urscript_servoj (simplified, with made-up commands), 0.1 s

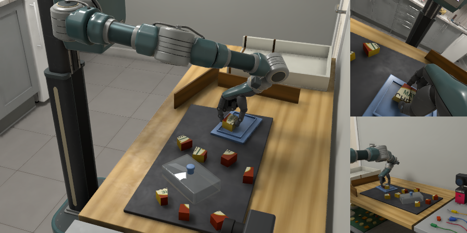R joints 87 8 -113 47 -54 105 49, 542 -62 44, -6 -18 -98, -98 17 2, 23, tips 16 20 124, 15 71 125, 7 45 63, -10 43 56, -22 42 51. Torso joints 662. Base. Camera 756 -1197 758, -28 80 -52, 94 33 0
servoj([1.5255, 0.1409, -1.9799, 0.8137, -0.9452, 1.8288, 0.8628])
rq_move(194)
set_thumb([0.016, 0.020, 0.124])
set_index([0.015, 0.071, 0.125])
set_middle([0.007, 0.045, 0.063])
set_ring([-0.010, 0.043, 0.056])
set_little([-0.022, 0.042, 0.051])
set_torso([0.662])
set_base([0.000, 0.000, 0.0000])

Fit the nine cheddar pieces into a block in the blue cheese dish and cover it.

rq_move(189)
set_thumb([0.016, 0.018, 0.124])
set_index([0.015, 0.074, 0.125])
set_little([-0.021, 0.041, 0.052])
set_base([0.000, 0.000, -0.0002])
